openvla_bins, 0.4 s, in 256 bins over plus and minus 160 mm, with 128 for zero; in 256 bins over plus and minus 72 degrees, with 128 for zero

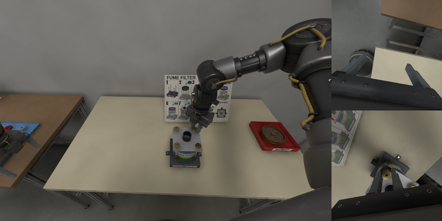R 145 87 636, 0 72 70, 70 50 -52, 24. L -563 195 528, 0 72 70, 5 -69 72, 110. Base. Camera 1519, 0 -72 -69

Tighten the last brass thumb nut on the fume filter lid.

128 128 128 128 193 191 30 128 128 128 128 128 128 255 128 128 128
